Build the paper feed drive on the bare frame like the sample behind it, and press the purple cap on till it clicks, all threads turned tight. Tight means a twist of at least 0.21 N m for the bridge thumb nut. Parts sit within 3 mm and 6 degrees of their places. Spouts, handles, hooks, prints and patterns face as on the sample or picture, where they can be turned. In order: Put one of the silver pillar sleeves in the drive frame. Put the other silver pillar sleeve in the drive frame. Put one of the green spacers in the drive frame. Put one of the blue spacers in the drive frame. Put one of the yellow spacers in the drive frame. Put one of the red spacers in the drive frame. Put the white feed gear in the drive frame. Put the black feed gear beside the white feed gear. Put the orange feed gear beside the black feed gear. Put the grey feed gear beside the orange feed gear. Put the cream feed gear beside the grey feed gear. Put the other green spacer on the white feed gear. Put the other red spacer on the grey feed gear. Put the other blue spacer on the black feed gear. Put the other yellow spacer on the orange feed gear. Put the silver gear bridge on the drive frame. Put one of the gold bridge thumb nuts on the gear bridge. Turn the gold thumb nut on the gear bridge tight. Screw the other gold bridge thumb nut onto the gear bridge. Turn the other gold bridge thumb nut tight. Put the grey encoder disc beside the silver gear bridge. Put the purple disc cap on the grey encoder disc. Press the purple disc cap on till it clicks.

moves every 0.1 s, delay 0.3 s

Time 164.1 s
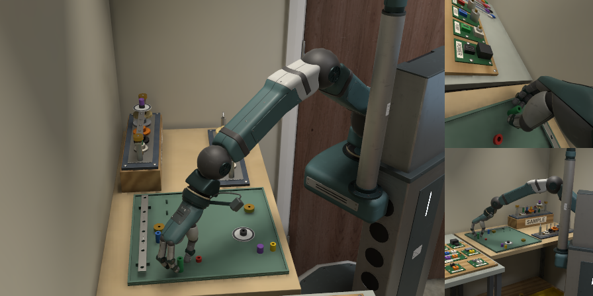C529 R474699477500600500424500435018t515530624i524563625m506563625e556614552

Rt500503500i500495500m500495500
Ri500495500m500495500
Rt500499500i500494500m500501500
Rt500502499i500499499m500499499
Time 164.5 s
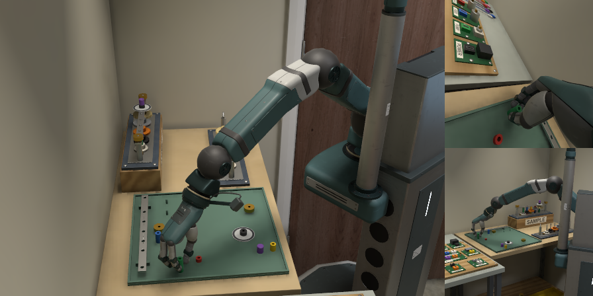C529 R474699477500600500424500435009t515534624i524557626m506557625e556614552

Rt500507498i499499498m500497498
Rt500506499i499501499m500497499
Ri499499500
hold
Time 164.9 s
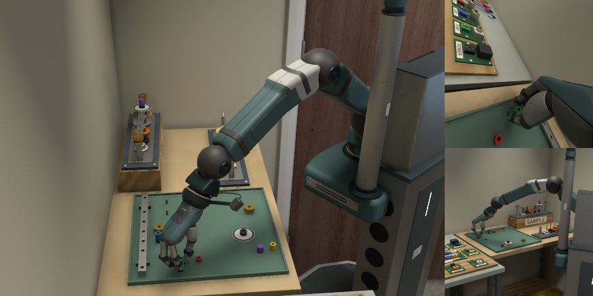C529 R474699477500600500424500435007t515533624i524554626m506556625e556614552

Rt500503499i500497499
hold
R500499501
R501491503
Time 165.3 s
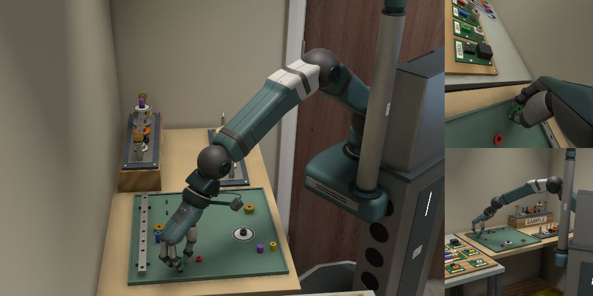C529 R474699477500600500424500435006t515535624i524556626m507556626e556614552

R502483507
R505482520500502500500
R508485534500504500500
R512487546500505500500
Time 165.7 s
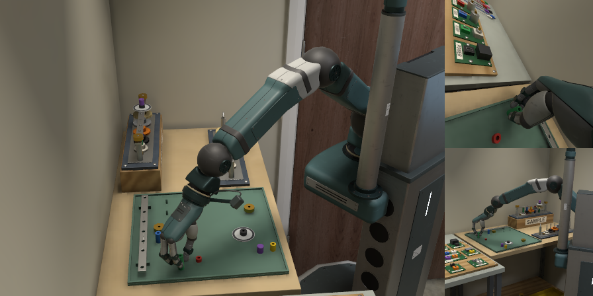C529 R475697478500600500424500435006t515534624i524555625m507556625e557613553

R514490551500506500500
R513492554500506500500t500505499i499499500
R513492555501506500500
R513491555501507499500t500506499m500497499
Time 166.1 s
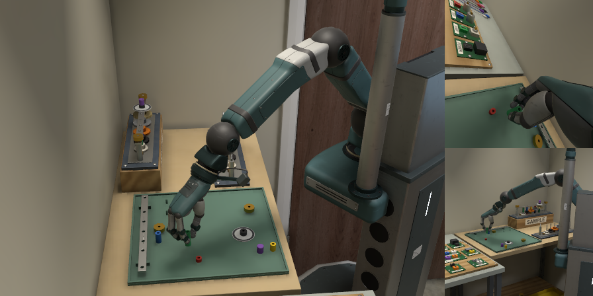C529 R479691493500600500420499440006t515534624i524555625m507556625e563604561

R513491555501508499500i500497499
R513492556501508499500
R513492556501509500500
R513492556500509500500
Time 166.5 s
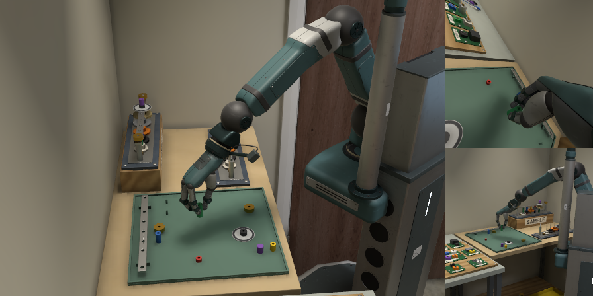C529 R485687516499600499415499448006t516535624i524556626m507556626e573594573

R512492556501510500500
R512492556501510499500
R512492556501511499500
R513491557501512499500
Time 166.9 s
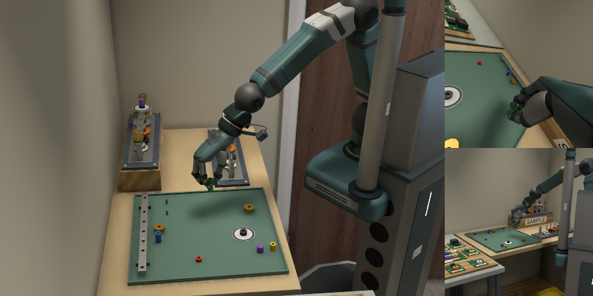C529 R491684538499600499409499459006t516535625i524555625m507556626e584588584

R513491557501512500500
R512491557501513500500
R512492556501513500500
R510494550501512499500
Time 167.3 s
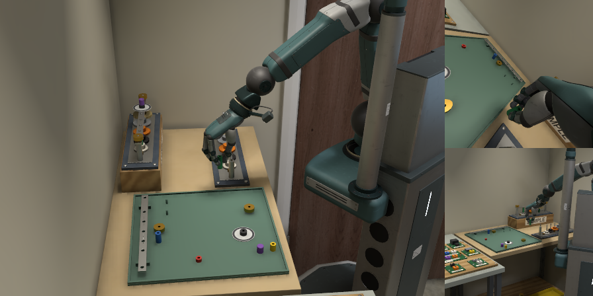C529 R497681561500600499403500475006t516535625i524555625m507556626e597585592

R508497540501510499500
R505504526501506500500
R502509515501503500500
R500508507
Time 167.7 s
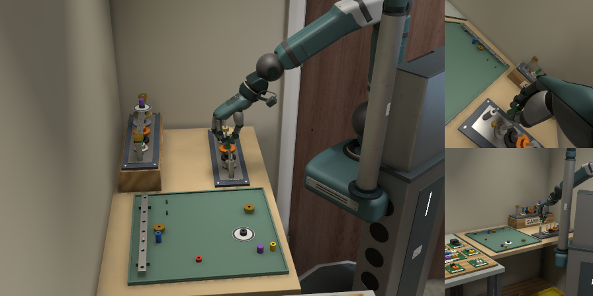C529 R502678581500600499400500492006t516535625i524555625m507556626e608585594

hold
hold
hold
R500501501
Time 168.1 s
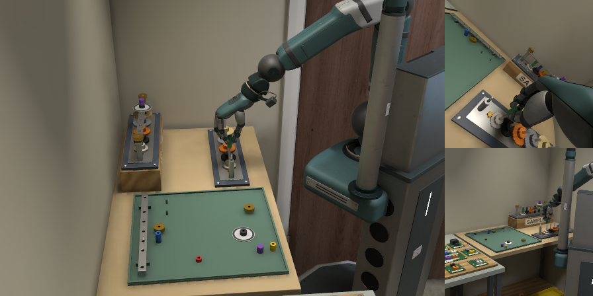C529 R503681586500600500400500496006t516535625i524555625m507556626e609585594

R500502502500501500500
R500503502
R500504501
R500504500
R500504500
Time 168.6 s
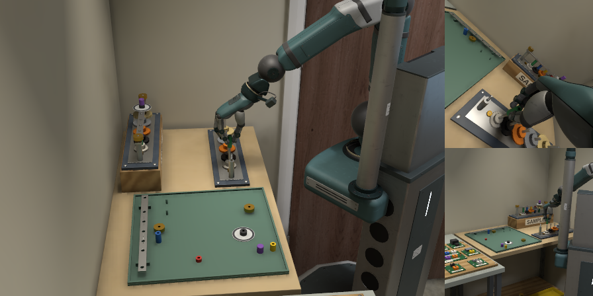C529 R503681587500600500400500497006t516535625i524555625m507556626e609585594

hold
hold
hold
R501505499
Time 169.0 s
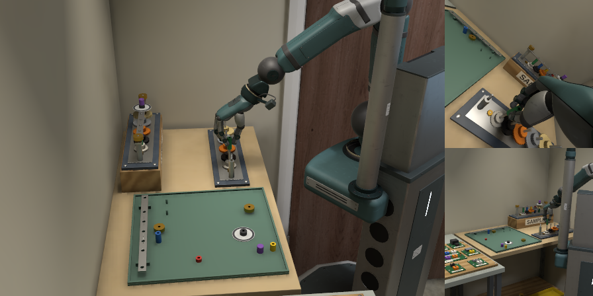C529 R503683587500600500400500497006t516535625i524555625m507556626e608585594

R501512499
R500518499
R500521499
R500519500
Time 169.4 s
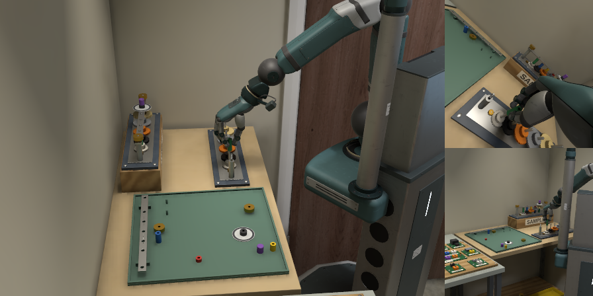C529 R504684587500600500400500497006t516535625i524555625m507556626e607585594

R500513500t501504499i499499500
R500506500t500501500m500499500
Rt500499500i500501500m500501500
Rt499497500i500503500m500504500
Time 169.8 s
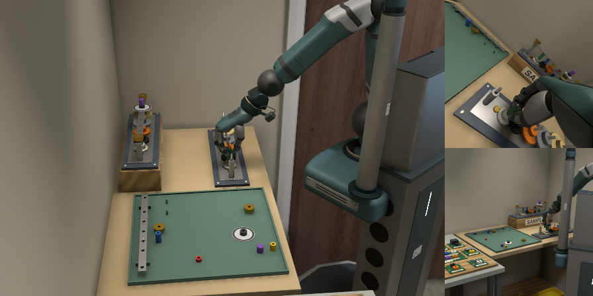C529 R503692587500600500400500497005t516535625i524555625m507556626e602585594

Rt500495500i501505500m500506500
Rt499494499i500508499m500508499
Rt500498500i500506500m500505500
Ri499503500m500502500
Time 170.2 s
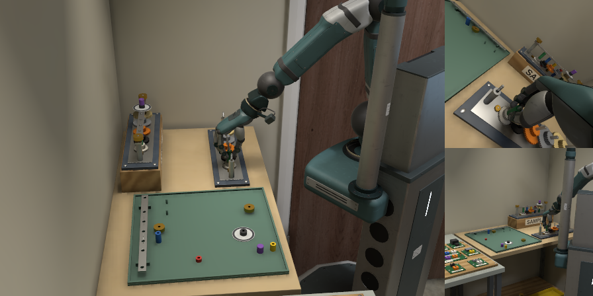C529 R503693587500600500400500497010t516533625i524557626m507558626e600585594

hold
Rt500501500
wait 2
R500491500
R500480499500499500500
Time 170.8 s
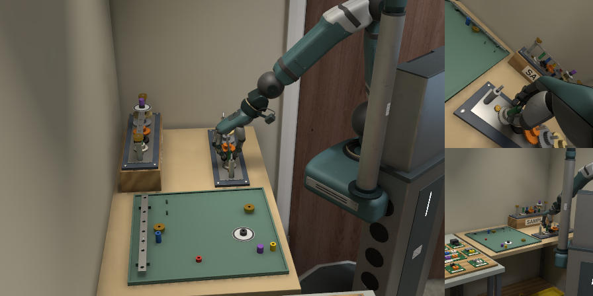C529 R503693587500600500400500497018t516530625i524563626m507564626e600585594

R499470494500498500500
R498466487500496500500
R495475474500493500500
R493488460500490500500
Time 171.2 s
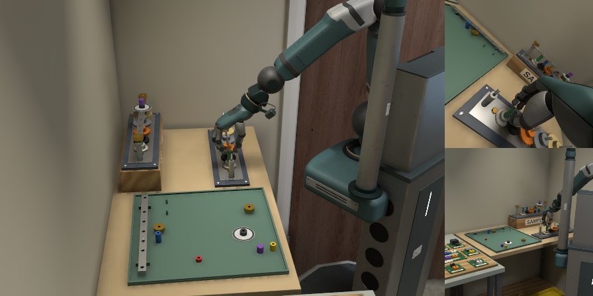C529 R503688587500600500400500496018t515530625i524563626m507564626e603585594

R491500450500488500500
R491505445500487500500
R491507443500487500500
R491508442499487500500
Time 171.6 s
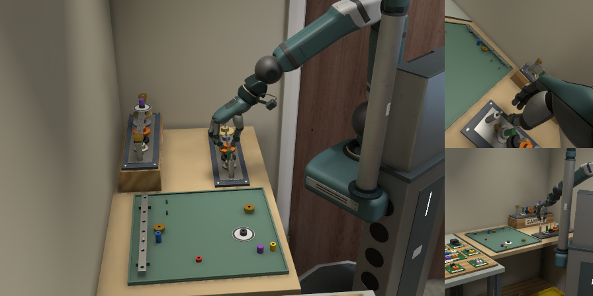C529 R501679574500600500401500484018t515530625i524563626m507564626e606585594

R491508442499488500500
R491508442499489500500
R491508442499489500500
R492508442499490501500
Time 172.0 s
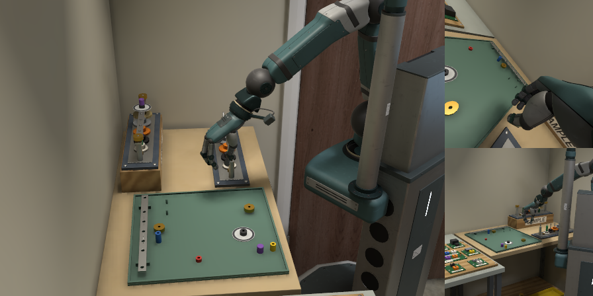C529 R496682552500600501406500466018t515530625i524563626m507564626e596585591

R492508442499490501500
R492508443499491500500
R491508443499492500500
R491508443499492500500
